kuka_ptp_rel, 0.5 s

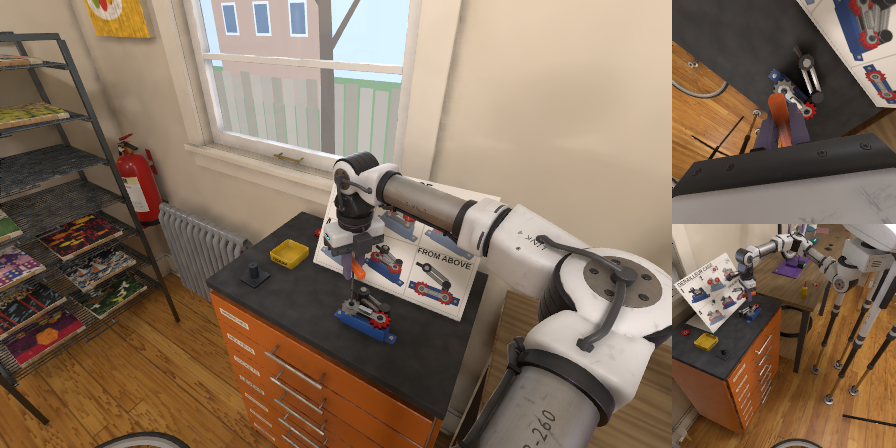R joints 63 107 -88 98 -73 90 18, 743 -115 153, 1 0 -100, 29 -96 0, 15. Torso joints 687. Base. Head -8 33. Camera 258 -12 593, 83 -12 -55, -14 -99 0

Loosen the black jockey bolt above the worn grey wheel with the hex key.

PTP_REL {A1 0.13, A2 2.45, A3 -2.23, A4 -0.04, A5 2.05, A6 -2.31, A7 59.98}
GRIP(0.2)
SET_torso({t1 1.0})
